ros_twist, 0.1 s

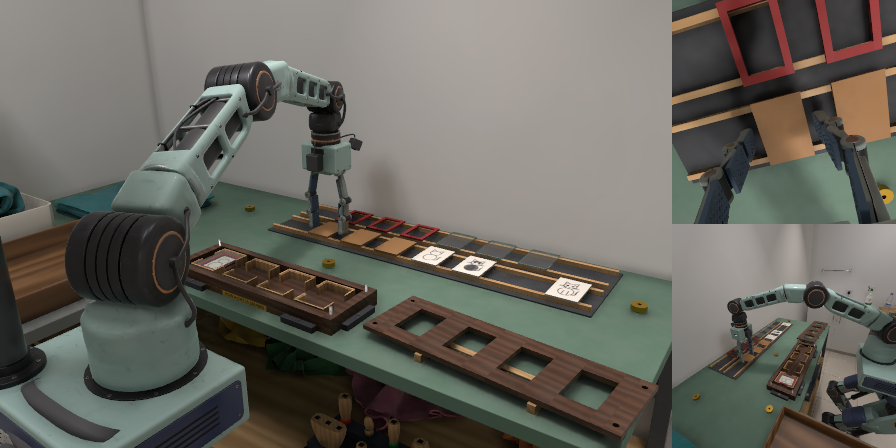R 671 221 36, 0 0 -100, 0 -100 0, 70. Base. Camera -336 -601 512, 73 58 -35, 61 -79 -3

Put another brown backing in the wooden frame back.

twist: {linear: {x: -0.002, y: 0.000, z: -0.005}, angular: {x: 0.00, y: 0.00, z: 0.00}}
gripper: {position: 0.070}
cmd_vel: {linear: {x: 0.000, y: 0.000}, angular: {z: 0.00}}
